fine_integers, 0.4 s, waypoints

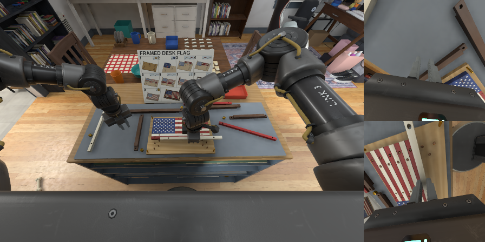R 404 -45 78, 10 0 -99, -99 -2 -10, 12. L 473 292 67, 1 -1 -100, 57 -82 1, 19. Base. Head 0 56. Camera 121 1 638, 56 0 -83, 0 -100 0
40425,-4541,7751,-21875,21506,-1182,1219,47274,29225,6725,29941,9287,71,1918,0,0,0,0,9797

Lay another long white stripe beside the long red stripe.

40594,323,7338,-21812,21345,-1205,19,48792,37736,6847,31017,4782,34,1918,1,3,2,7,9793
